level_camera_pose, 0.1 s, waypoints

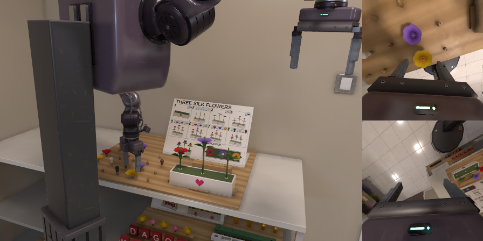R 312 64 660, 0 100 0, -70 0 71, 110. L -193 550 1132, 0 100 0, 69 0 -72, 74. Base. Camera 622, 1 29 96, 100 -3 0
R578516415500600500430500571110 L452638533500600500569500428074 B500500500

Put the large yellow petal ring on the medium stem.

L452643533500600500569500428070
